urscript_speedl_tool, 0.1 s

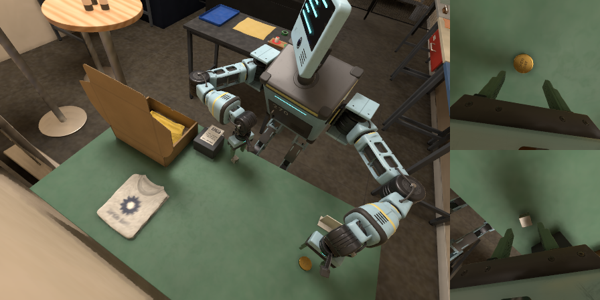R 145 819 585, -1 100 -1, -82 -1 -58, 50. L 416 834 140, -1 100 -3, -73 1 68, 78. Base. Camera 900, 8 81 58, 99 -10 0

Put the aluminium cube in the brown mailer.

speedl(in_tool([-0.012, 0.001, 0.021, 0.01, -0.01, 0.04]), a=5) # right
rq_move(139) # right
speedl(in_tool([0.033, -0.025, 0.033, 0.02, 0.02, -0.03]), a=5) # left
rq_move(74) # left
set_base([0.000, 0.000, 0.00])
